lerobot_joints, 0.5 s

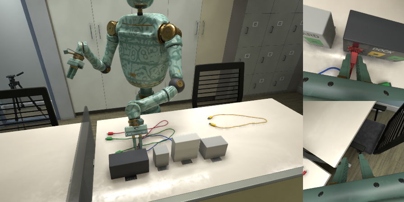R joints 15 14 -3 132 56 -126 57, 466 -262 273, 64 0 -77, 0 -100 0, 27. L joints 29 28 -39 76 22 -87 109, 533 372 48, 42 49 -77, 76 -65 0, 14. Torso joints 395. Base. Camera 1019 817 685, -70 -53 -48, -60 80 0
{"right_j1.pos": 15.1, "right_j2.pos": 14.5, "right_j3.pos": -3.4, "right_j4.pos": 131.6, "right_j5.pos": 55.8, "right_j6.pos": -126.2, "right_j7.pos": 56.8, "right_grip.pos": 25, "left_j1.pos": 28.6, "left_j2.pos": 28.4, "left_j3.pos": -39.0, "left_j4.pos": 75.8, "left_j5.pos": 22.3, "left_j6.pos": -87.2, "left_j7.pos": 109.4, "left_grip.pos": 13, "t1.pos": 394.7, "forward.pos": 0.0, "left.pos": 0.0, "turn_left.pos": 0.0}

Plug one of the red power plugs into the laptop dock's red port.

{"right_j1.pos": 15.4, "right_j2.pos": 14.3, "right_j3.pos": -3.7, "right_j4.pos": 131.3, "right_j5.pos": 55.6, "right_j6.pos": -126.2, "right_j7.pos": 56.8, "right_grip.pos": 25, "left_j1.pos": 30.2, "left_j2.pos": 28.6, "left_j3.pos": -39.2, "left_j4.pos": 72.8, "left_j5.pos": 22.2, "left_j6.pos": -84.7, "left_j7.pos": 107.7, "left_grip.pos": 0, "t1.pos": 394.7, "forward.pos": 0.0, "left.pos": 0.0, "turn_left.pos": 0.0}
